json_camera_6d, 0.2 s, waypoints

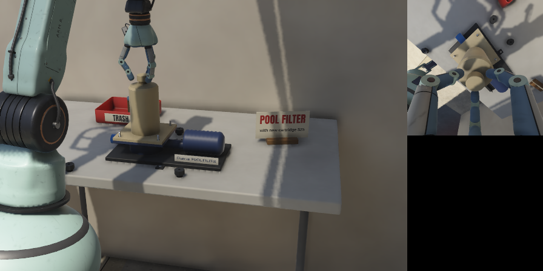R -178 -176 1451, 0 93 38, 99 -4 10, 48, tips 0 -32 147, 27 16 147, -28 16 147. Base. Camera 1389, -1 -93 -38
{"arm": {"position": [-0.178, -0.176, 1.451], "rotation": [-0.108, -0.374, 0.921, 0.994, -0.041, 0.100], "gripper": 0.048, "thumb": [0.000, -0.032, 0.147], "index": [0.027, 0.016, 0.147], "middle": [-0.028, 0.016, 0.147]}, "base": [0.000, 0.000, 0.000]}

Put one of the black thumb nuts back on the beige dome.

{"arm": {"position": [-0.178, -0.182, 1.448], "rotation": [-0.108, -0.374, 0.921, 0.994, -0.041, 0.100], "gripper": 0.048, "thumb": [0.000, -0.033, 0.147], "index": [0.028, 0.016, 0.147], "middle": [-0.027, 0.016, 0.147]}, "base": [0.000, 0.000, 0.000]}
